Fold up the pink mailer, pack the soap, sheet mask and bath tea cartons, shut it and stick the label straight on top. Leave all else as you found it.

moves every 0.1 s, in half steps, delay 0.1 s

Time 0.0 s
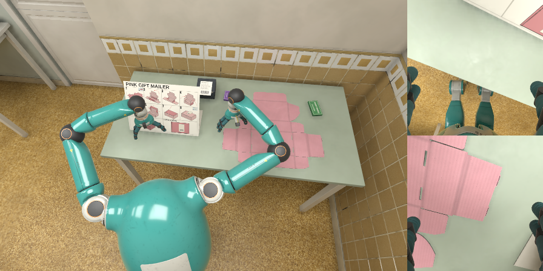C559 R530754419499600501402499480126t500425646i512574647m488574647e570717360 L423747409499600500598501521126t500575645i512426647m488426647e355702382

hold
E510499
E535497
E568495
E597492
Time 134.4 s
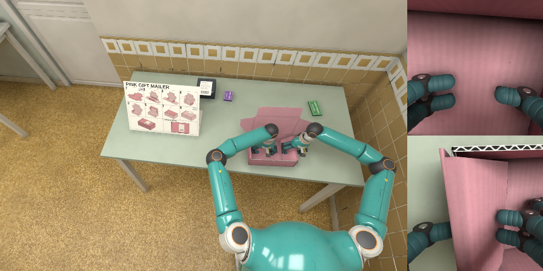C559 R607780390481598502402481508041t500471629i512529631m488529631e677727342 L573791395501600500400501507040t500529629i512472631m488472630e505731361

Ri500498499m500498499
hold
R500508504508500493500i500498499m500498499
R500514504519502485500
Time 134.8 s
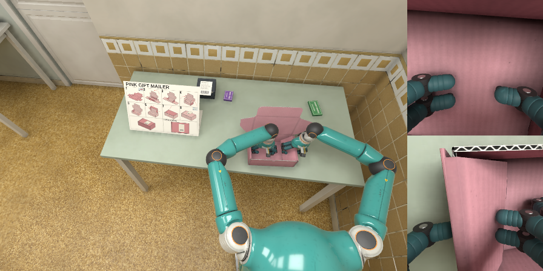C559 R607781390482598503402481508041t500471629i512529631m488529631e677727342 L573791395502600500400502507040t500529629i512472631m488472630e505731361

R500518504529502480500t500505500i500499500m500499500
R502516506535502479500m500501500 Li500501501
R504512506535502483500i500500501m500501500
R504506504535500489500t500501499i500496499m500496499e508488493
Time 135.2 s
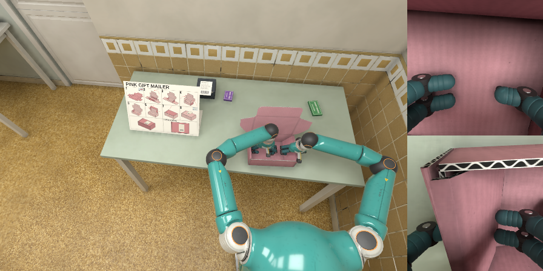C559 R608784391496597525400494507036t500475629i512529631m488528631e677725342 L573791395501600500400501507040t500529629i512472631m488472630e505731361

R504504502532500494500t500508495i500489496m500489496
R504502502526500496500t500515491i500482492m500483493
R504502502520500501500t500516492m500486494
R502498500516496505500t500516493i500486495m500489496
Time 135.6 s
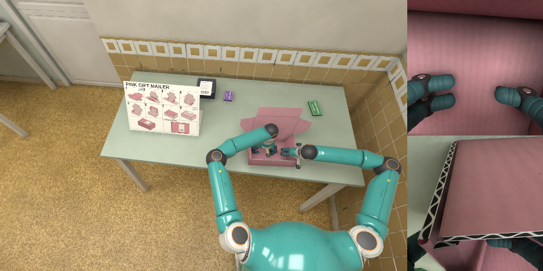C559 R610784392501589546400497507021t500480626i512520627m488517626e679724341 L573791395501600500400501507040t500529629i512472630m488472630e505731361

R502496500510494505500i500488497m500490497 Lt500500501
R504496500507494508500t500516492i500487496m500488496
R502496502505494508500t500516491i500485495m500487494
R502494502503494508500t500517490i500486494m500486493
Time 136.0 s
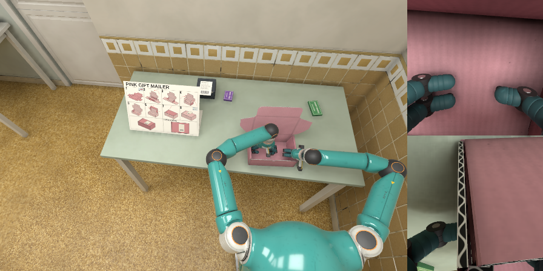C559 R611784391494585553400491503014t500485628i512517629m488515628e684725338 L573791395501600500400501507040t500529629i512472630m488472630e505731361

R502492502503494508500t500517490i500487495m500486493
R500492502503494510500t500516490i500490497m500487494 Li500501502
R498492502501494508500t500517489m500487493
R498494502i500489496m500485492
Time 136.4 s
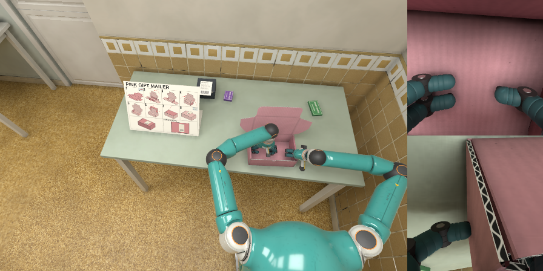C559 R611783391487583554401485499005t500488628i512511629m488511628e688726334 L573791395501600500400501507040t500529629i512472630m488472630e505731361

Rt500518487i500488494m500484490
R498498502500502496500t500519487m500483490
R498502504499506490500 Lm500494505
R500506504499512482500
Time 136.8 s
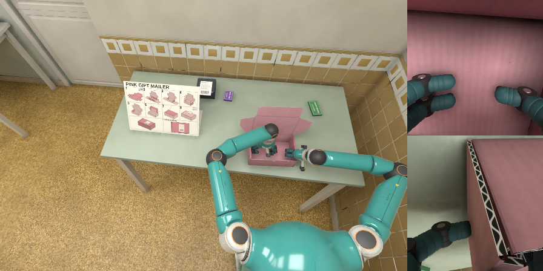C559 R611783391489584554401487500005t500489629i512511630m488510629e688726334 L573791395501600500400501507040t500529629i512472630m488472630e505731361

R500508504499514480500
R500510504497512480500
R500510504497508486500t500518486i500489496m500483489
hold
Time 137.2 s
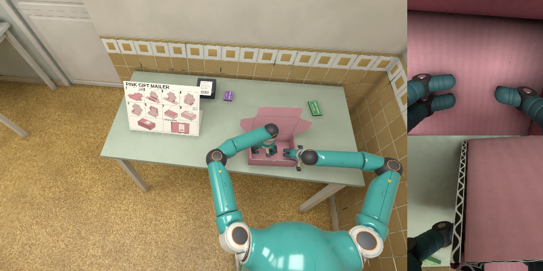C559 R611783391504584553400500508004t500489629i512510629m488510629e680725340 L573791395502600500400502507040t500529629i512472631m488472630e505731361

R502510504498502496500
hold
hold
hold
R502512504497506492500
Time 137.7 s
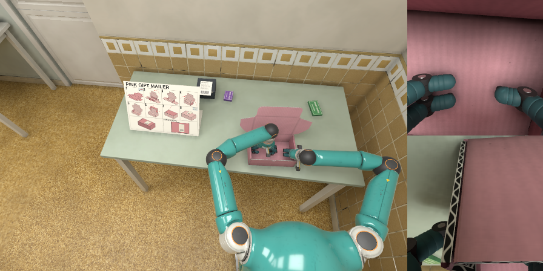C559 R611783391507585553400502510004t500489629i512510629m488510629e679724341 L573791395502600500400502507040t500529629i512472631m488472631e505731361

R502514504497510486500t500519485i500490497m500483488
R502516504497512482500
R504518504497512482500e459496521
R504520504497512482500
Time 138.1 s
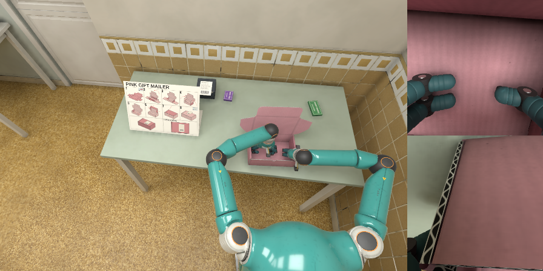C559 R611783391516584552402510515004t500488629i512510630m488510628e674724344 L573791395502600500400502507040t500529629i512472631m488472631e505731361

R504522504497512482500
R504522504497510484500 L496528498i500501501
R504524502497510484500
R506526502497510486500i500491498m500484491
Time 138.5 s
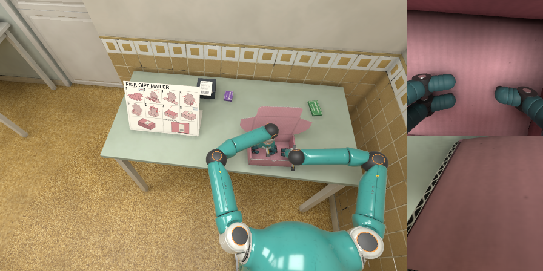C559 R611783391528582550404520521005t500487630i512510629m488509627e667723347 L573791395502600500400502507040t500529629i512472631m488472631e505731361

R506528502495508488500i500487492m500486495
hold
Lm500493504
hold
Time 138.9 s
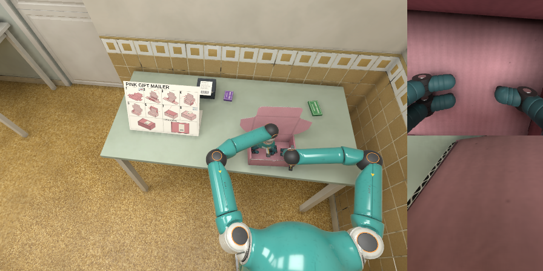C559 R611784391535580549407526525006t500486630i512509628m488509626e663723349 L573791395502600500400502507040t500529629i512472631m488472631e506731361

hold
R508526501496498504500 L498500498496500502500
R508528499497492512500 L498472500
R510528499497488518500 L504436506500500502500t500501501m500495503
R510530497498486524500 L513410513i500499499m500503498
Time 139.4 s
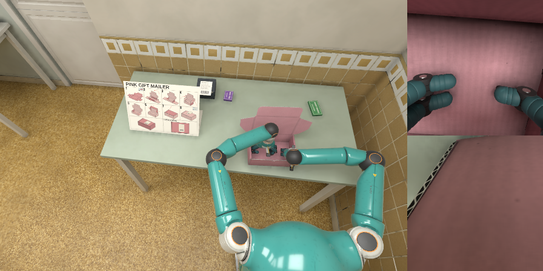C559 R611784391529581550405521521005t500487629i512509628m488509626e667723347 L572788394501600499400501507042t500529630i512473632m488467634e506730361

R510532497496484526500 L532404528500500500500t500500499m500506497
R510532495496484524500t500519487 L551410538500502500500t500500499m500506497
R510532495496488522500 L576444528504514504500e598462495
R510534495495490516500 L597482515509526507500e614476490
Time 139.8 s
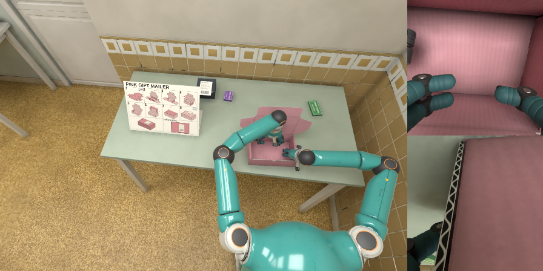C559 R611784392505584554400501509005t500488627i512510629m488510628e680725340 L579768400501600499400501507041t500529630i512472631m488471632e516721361

R508534495497494508500 L607500508513538509500
L603502504515542509500
L562504501510528505500
L520502503506510502500
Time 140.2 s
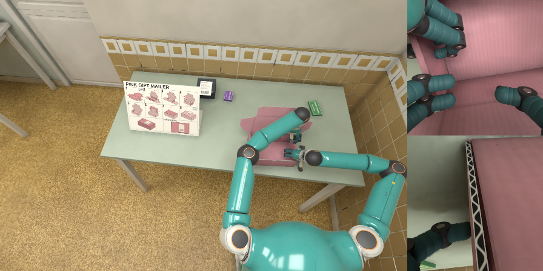C559 R611784392495583555400492504005t500489627i512511629m488511629e685726337 L601765402496600507406493532040t500529630i512472631m488472631e541718357

hold
hold
L502502502
hold
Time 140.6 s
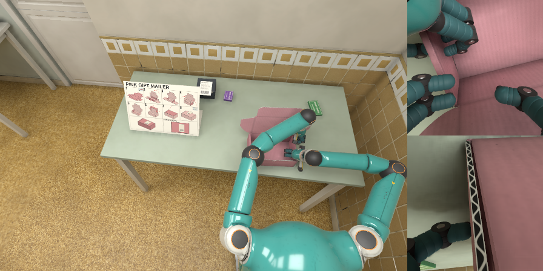C559 R612784392496584555400492504005t500489627i512511629m488511629e685726337 L603765402495599510407492536040t500529630i512472631m488472631e543718356

L502504504
hold
L502504504
hold
hold
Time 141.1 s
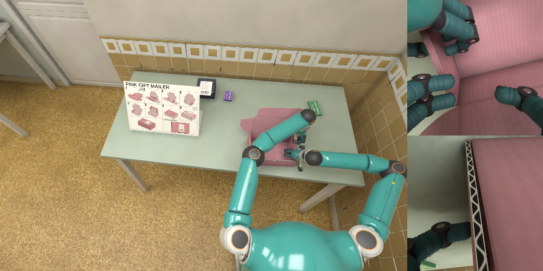C559 R611784392496584555400492504005t500489627i512511629m488511629e685726337 L603766402495599510407492536040t500529630i512472631m488472631e544718356

L500518500
L500532498
R506532496 L498530500
L498520502
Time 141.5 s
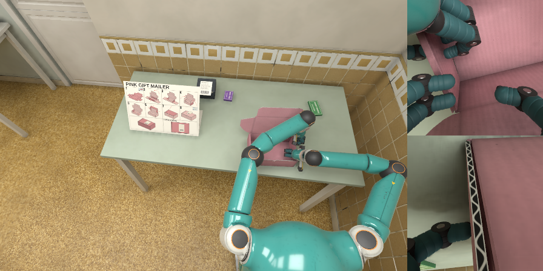C559 R611784392496584555400492504005t500489627i512511629m488511629e685726337 L603769401495599510407492536040t500529630i512472631m488472631e543720357

L498516502
L500514502
L500514502500500500500
L498516504
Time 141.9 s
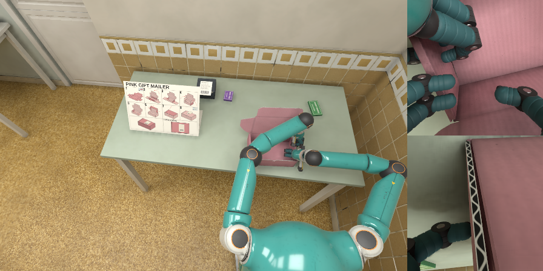C559 R611784392496584555400492504005t500489627i512510629m488511629e685726337 L603771401496599511407492536040t500529630i512472630m488473630e542721358

L498518504m500498501
L498520504
Li500500502
Lm500498502
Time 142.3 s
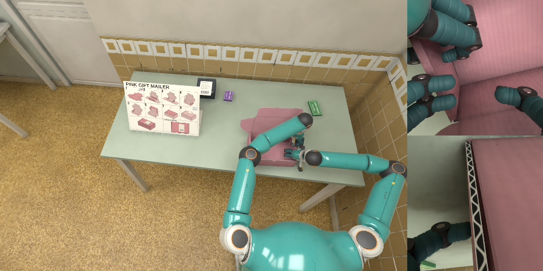C559 R612784392496584555400492504005t500489627i512511629m488511629e685726337 L603772401497599511407494536040t500529629i512472629m488473629e541722358

hold
Lm500497503
R500502504500500500500
Li500499503
Lm500497503
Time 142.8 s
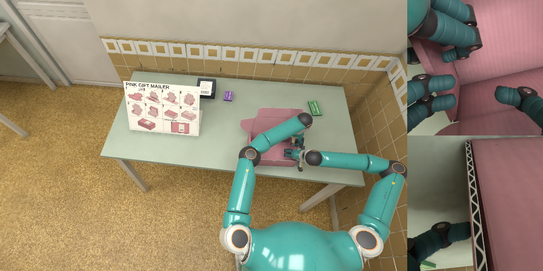C559 R611784391496584555400493504004t500489627i512510629m488510629e685726337 L603772401498599510407494536040t500529629i512472630m488473629e541722358

Lm500496503
R500502502 Lm500496503
hold
Lm500496503
Lm500495503
Rt500517488
Rt500509495i500493497m500493497 L500506500
Rt500499500i500499500m500499500 L502484500
